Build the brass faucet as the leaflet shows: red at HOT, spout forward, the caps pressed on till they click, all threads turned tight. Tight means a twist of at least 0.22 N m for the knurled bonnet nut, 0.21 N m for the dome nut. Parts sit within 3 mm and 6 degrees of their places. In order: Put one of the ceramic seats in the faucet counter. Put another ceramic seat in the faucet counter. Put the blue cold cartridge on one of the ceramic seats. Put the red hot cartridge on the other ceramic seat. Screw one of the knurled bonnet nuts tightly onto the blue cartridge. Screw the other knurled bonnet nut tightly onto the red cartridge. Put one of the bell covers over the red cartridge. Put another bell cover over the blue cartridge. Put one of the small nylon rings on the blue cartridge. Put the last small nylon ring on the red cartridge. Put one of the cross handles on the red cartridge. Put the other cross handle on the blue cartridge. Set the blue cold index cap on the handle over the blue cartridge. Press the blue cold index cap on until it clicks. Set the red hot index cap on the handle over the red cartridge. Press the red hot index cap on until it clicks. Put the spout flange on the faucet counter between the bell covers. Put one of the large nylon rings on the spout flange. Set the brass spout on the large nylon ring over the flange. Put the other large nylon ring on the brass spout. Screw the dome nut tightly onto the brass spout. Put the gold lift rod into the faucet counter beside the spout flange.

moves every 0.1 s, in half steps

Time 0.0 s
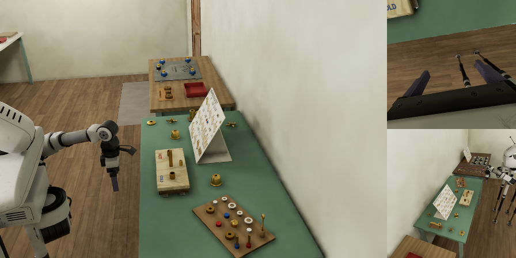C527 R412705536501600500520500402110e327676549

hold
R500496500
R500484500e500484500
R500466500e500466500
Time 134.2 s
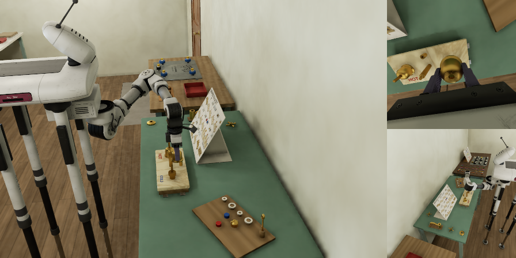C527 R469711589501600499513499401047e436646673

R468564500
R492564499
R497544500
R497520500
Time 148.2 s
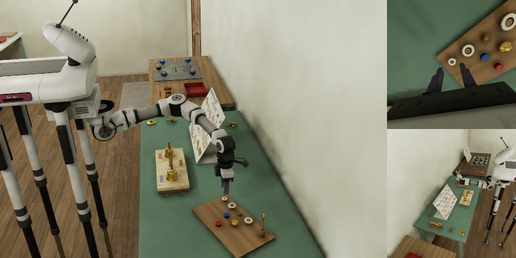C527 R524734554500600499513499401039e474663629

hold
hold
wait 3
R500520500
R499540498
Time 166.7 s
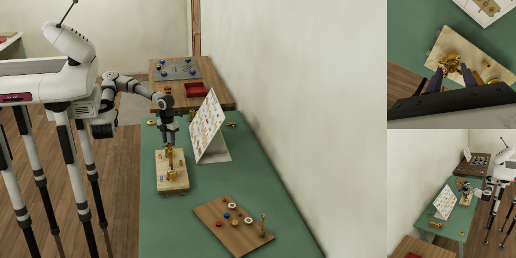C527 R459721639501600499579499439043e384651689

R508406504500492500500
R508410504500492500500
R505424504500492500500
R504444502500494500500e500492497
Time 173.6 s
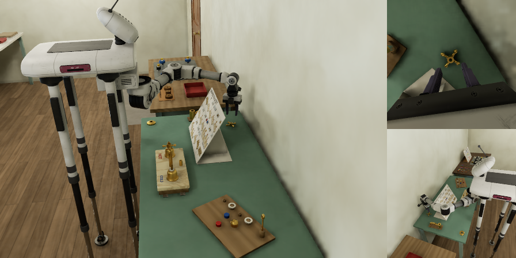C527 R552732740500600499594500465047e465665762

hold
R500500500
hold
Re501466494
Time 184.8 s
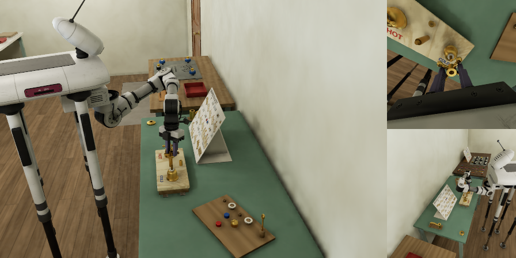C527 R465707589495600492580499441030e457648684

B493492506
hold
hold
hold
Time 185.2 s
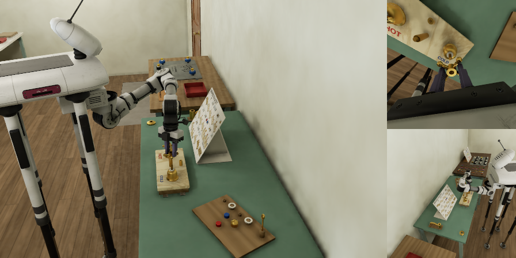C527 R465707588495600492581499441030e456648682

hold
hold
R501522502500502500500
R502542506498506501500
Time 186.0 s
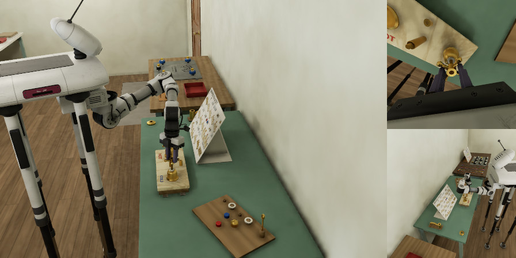C527 R465716589494599491579499439030e457653684

hold
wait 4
R497502500
R493506497
R496510498
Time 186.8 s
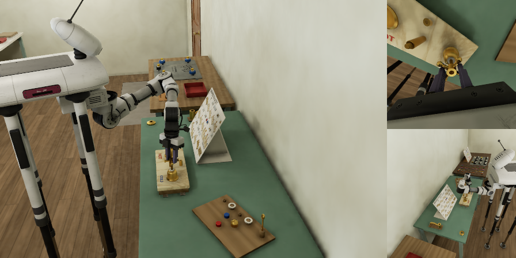C527 R464717589494599491579499438030e457653683

R499514498
R500516500
R500518500
R500524500
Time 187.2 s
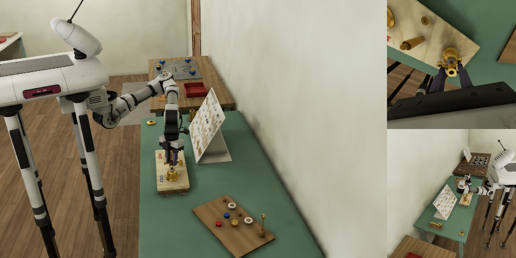C527 R464720589494599491579499438030e458655683

R500530500
R500526500
R500516500
R500508500
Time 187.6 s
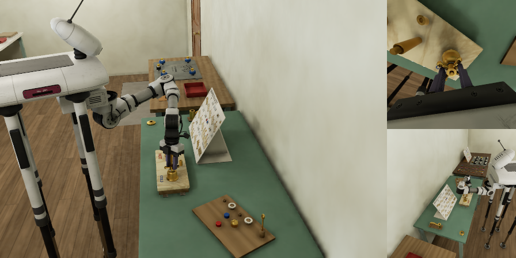C527 R464726589494599491579499438030e458657683

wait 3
R500498500500500500513
hold
R500500500
hold
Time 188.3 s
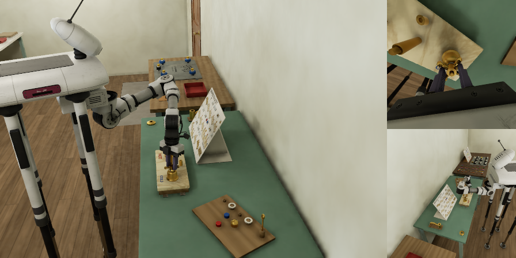C527 R464726589494599491579499438030e458657683

hold
hold
hold
hold
R500472500
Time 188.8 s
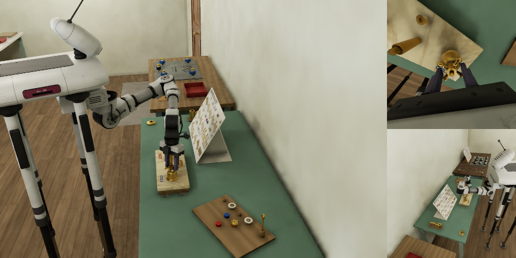C527 R464725589494599491579500438043e458657683

R505446494502504499496
R526442474503508498500
R549454451503512498500
R564482438503514498500
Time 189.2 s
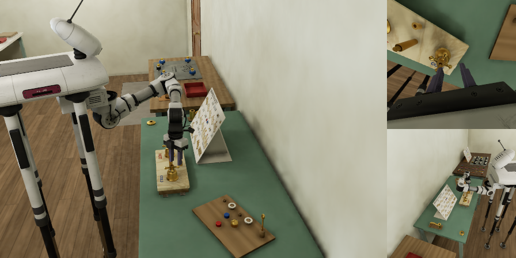C527 R471714582495600493574499433039e461652677

R571508431502514499500
R571524428502514499500
R571528428502516499500
R573528429502516496500
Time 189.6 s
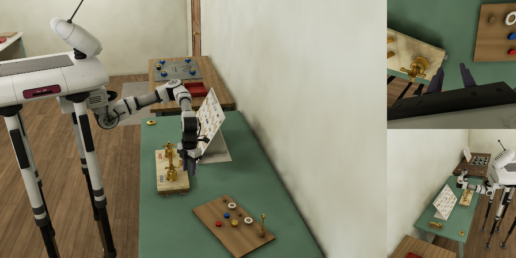C527 R487719566494600496566500425039e470655659

R573528429502514496500
R573530429502514496500
R573530429500516497500
R573530429499516496500
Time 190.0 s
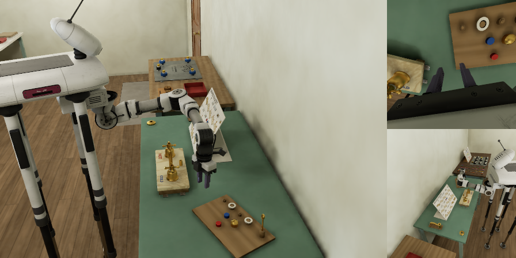C527 R502725551496600498558501418039e475661640

R574530428499514496500
R573530429500514497500
R571530431502514496500
R566528437501514494500
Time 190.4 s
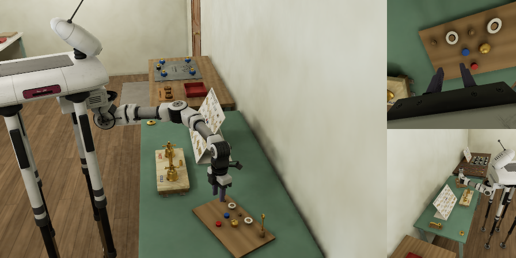C527 R517731536497600499549501413039e476667618

R555526446499512496500
R535528466500508497500
R518526485500504497500
R508518494
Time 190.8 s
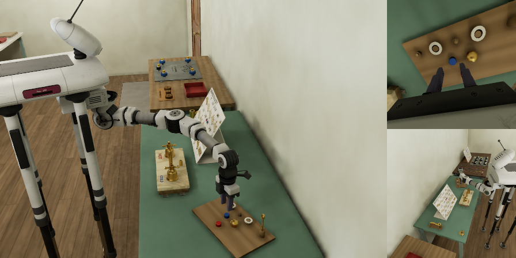C527 R524736530499600499544500410039e473672604

hold
hold
hold
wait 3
R502520499
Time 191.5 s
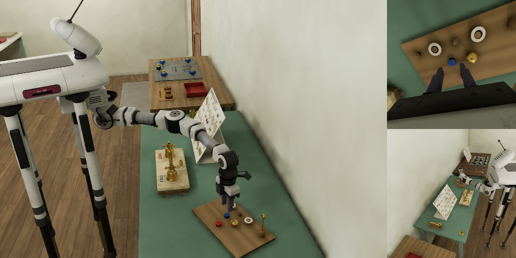C527 R524737530499600499544500410039e473672604

R502538499
R500546497
R500540497499500498500
R500530500
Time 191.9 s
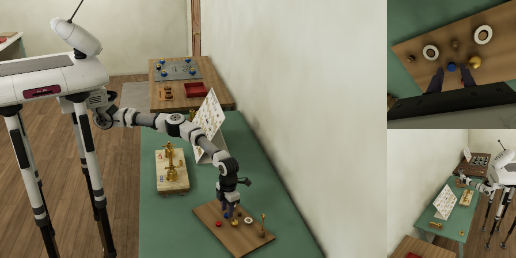C527 R524745529499600499544499410039e472676603

R500520500
R500510500
hold
R500500500500500500472
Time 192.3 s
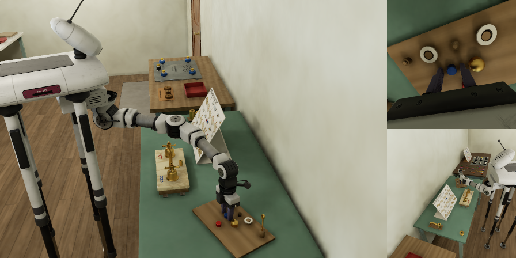C527 R524748529500600499544499410039e472678603

hold
hold
hold
hold
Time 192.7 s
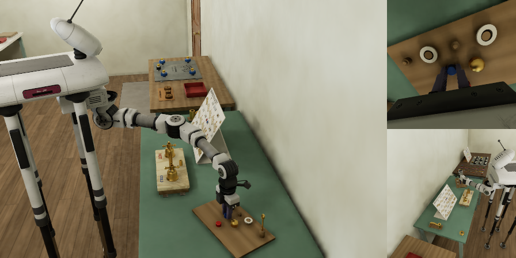C527 R524748529500600499544499410022e472678603

hold
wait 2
R496474505500502500500
R489448512500504500500
R473436534500508500500
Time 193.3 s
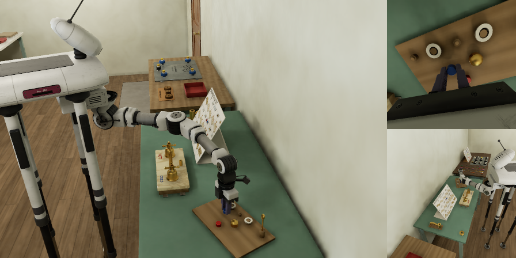C527 R523741531500600499542499409022e473675606

R455442554500510500500
R444448566500510500500
R439456570501512502500
R436460572501512502500
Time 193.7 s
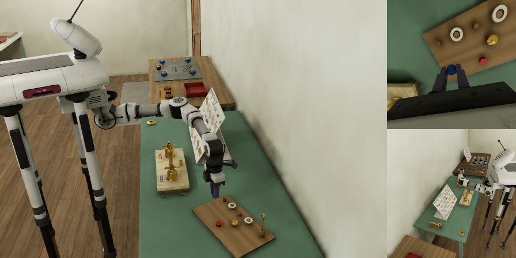C527 R510730545501600499534499406022e476666627

R436460572501512502500
R434462573501510502500
R433466572501510502500
R430470571501512502500
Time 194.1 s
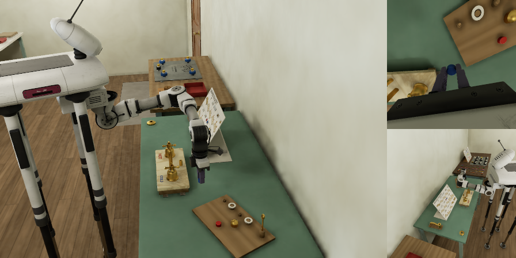C527 R498723559501600499528499404022e474659646

R427472571501512502500
R426476569501512502500
R425480567500510503500
R423482568500510503500
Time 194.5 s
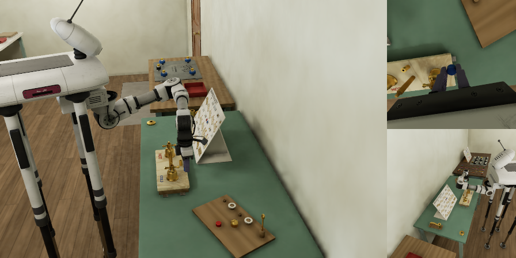C527 R480717575500600499519499402022e469654663

R423484568501512502500
R429488559500510500500
R441494549500508500500
R463504534501506502500
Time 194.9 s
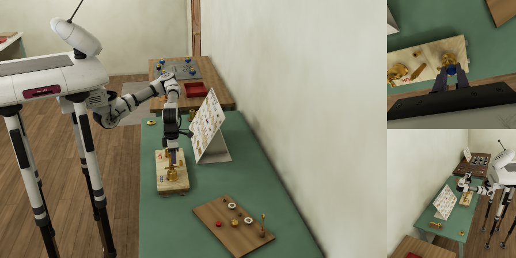C527 R466715587501600499512499401022e461652677

R479514519501504502500
hold
R498504501
hold
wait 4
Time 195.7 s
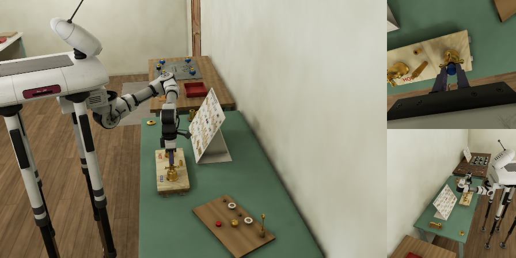C527 R465717589500600499511499401022e460653679

R500506500
R500512500
R500514500
R500512500
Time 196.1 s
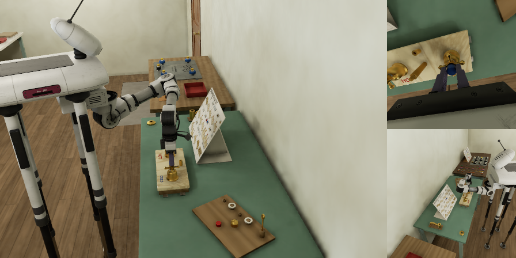C527 R465719589500600499511499401022e460654679

R500512500
R500510500
R500506500
hold
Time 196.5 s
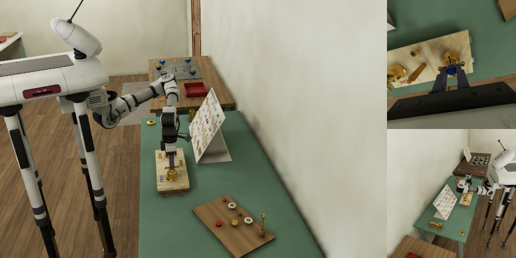C527 R465721589500600499511499401022e461655679

hold
R500502500500500500513
hold
hold
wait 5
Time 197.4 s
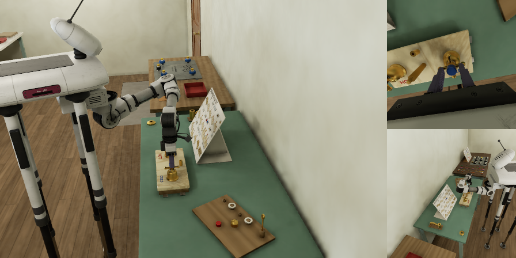C527 R465721589500600499511499401035e461655679

R498486501
R497474500500500500472
R497478500
R500490500
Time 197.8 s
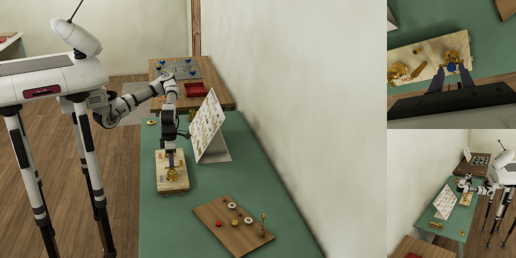C527 R464718589500600499511499401035e460653679

hold
hold
hold
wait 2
R500502500
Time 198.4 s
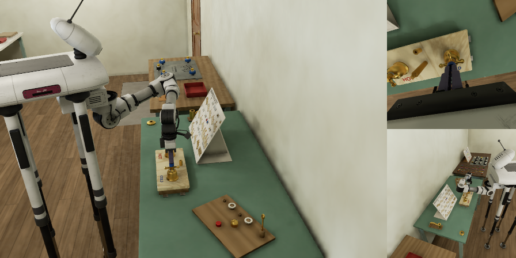C527 R464717589500600499511499401004e460653679

R500506500
R500512500
R500516500
R500518500
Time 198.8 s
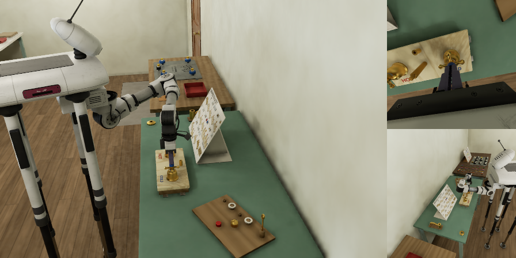C527 R464719589500600499511499401004e460654679

R500526500
R500532500
R500532500
hold
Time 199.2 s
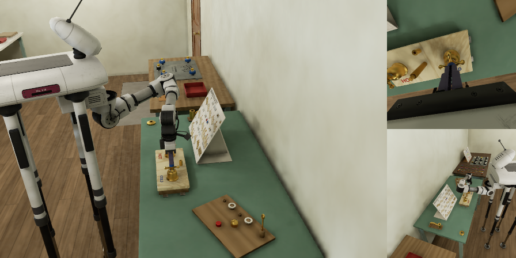C527 R464719589501600499511499401004e460654679

hold
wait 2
R499504498
R504478492500498503535
R522468465498494501500
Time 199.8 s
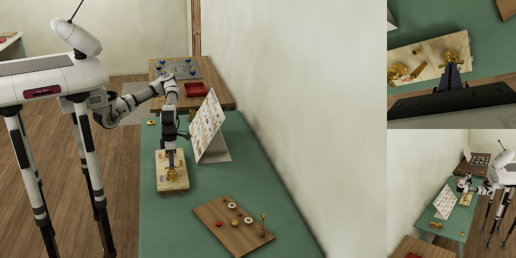C527 R465718589500600499511499401004e460653679

R542472438500492500500
R556498419500490500500
R561518413500488500500
R559528414500488500500
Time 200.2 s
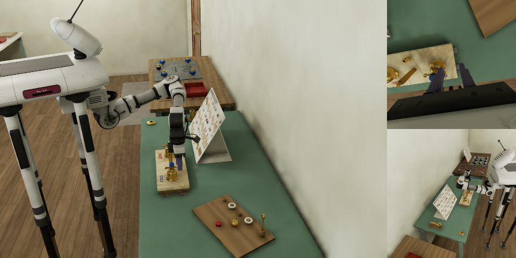C527 R476716573499600499519499402039e468653663

R561528416499488498500
R561528416499488498500
R561526413499488498500
R561526413499488498500
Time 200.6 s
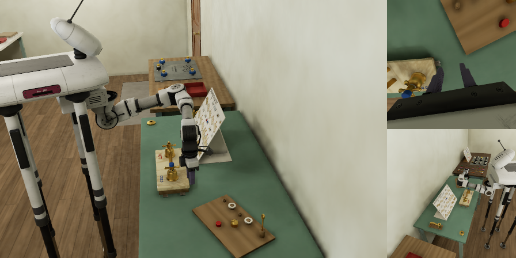C527 R489722554499600499527500404039e474657644

R559528414499490498500
R559528414499490498500
R561528413499488498500
R562526415499488498500
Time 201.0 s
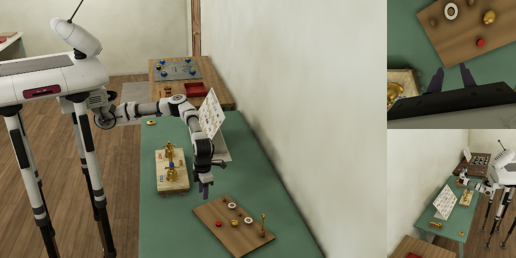C527 R501727536499600499535500406039e476663622

R561528416500488500500
R554526423499490498500
R544526435499492498500
R532526458499494498500
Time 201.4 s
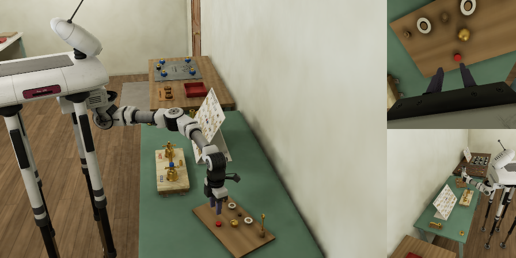C527 R513733520499600499542500409039e471669600

R517526479499496498500
R507516493
hold
R500500500
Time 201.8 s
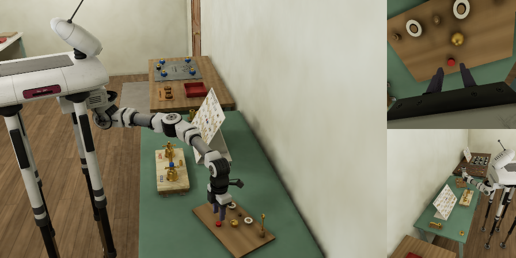C527 R515737517500600499544499410039e469672595

hold
hold
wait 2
R500520500
R500540500
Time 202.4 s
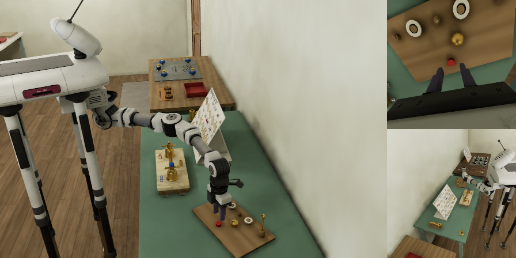C527 R515737517500600499544499410039e469672595

R500546500
R498540501
R498530501
R500520500
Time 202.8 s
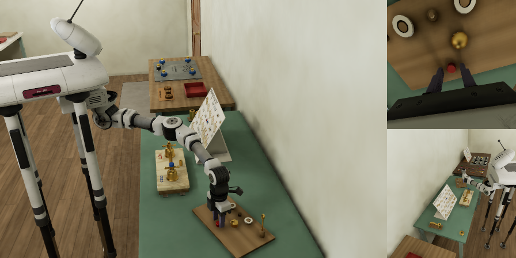C527 R515746517500600499544499410039e469677595

R500512500
R500504500
hold
R500498500500500500472
R500500500
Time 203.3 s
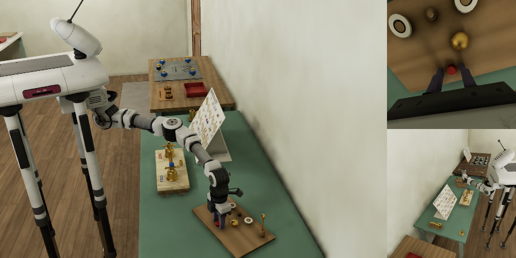C527 R515748517500600499544499410039e469677595

hold
hold
hold
hold
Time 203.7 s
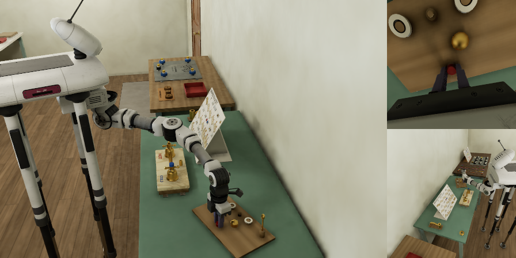C527 R515748517500600499544499410022e469678595

hold
hold
R499474508
R498448521500502500500
R494442553500506500500
